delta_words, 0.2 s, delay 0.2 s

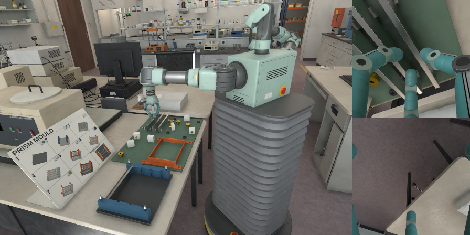R 491 319 1374, 0 100 0, -98 0 22, 142, tips 0 -82 147, 71 41 147, -71 41 147. L -193 612 1291, 0 100 0, -96 0 29, 28, tips 0 22 147, 19 -11 146, -19 -11 147. Base. Camera 692, -3 44 90, 100 6 0

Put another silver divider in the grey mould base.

R right 0 tipaway 0 L down 29 near 1 tipaway 0 open 1t500500500i501500500m500500500 B500500500
